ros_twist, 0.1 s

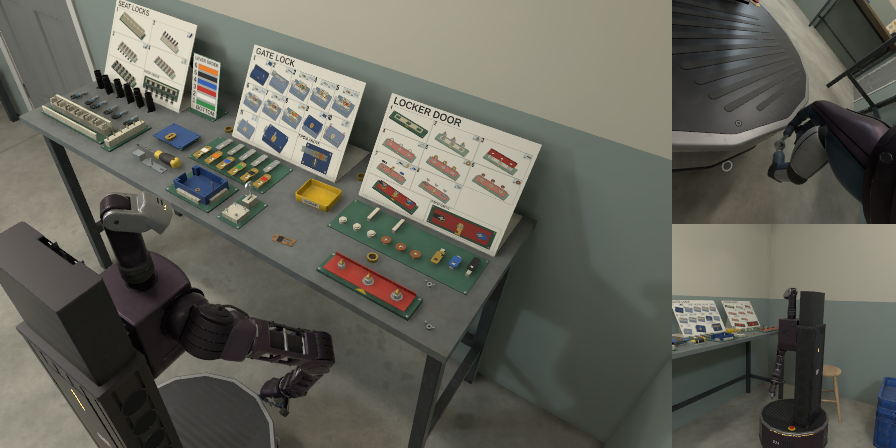R 255 -108 255, 0 0 -100, -18 98 0, 14, tips 14 21 91, 15 57 92, 5 38 54, -8 35 49, -18 34 44. Base. Camera -307 -757 1803, 59 43 -68, 59 -81 0

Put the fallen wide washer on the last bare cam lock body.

twist: {linear: {x: 0.001, y: -0.039, z: 0.151}, angular: {x: 0.00, y: 0.00, z: 0.00}}
gripper: {position: 0.000}
thumb: {thumb_x: 0.000, thumb_y: 0.000, thumb_z: 0.000}
index: {index_x: 0.000, index_y: 0.000, index_z: 0.000}
middle: {middle_x: 0.000, middle_y: 0.000, middle_z: 0.000}
ring: {ring_x: 0.000, ring_y: 0.000, ring_z: 0.000}
little: {little_x: 0.000, little_y: 0.000, little_z: 0.000}
cmd_vel: {linear: {x: 0.000, y: 0.000}, angular: {z: 0.00}}
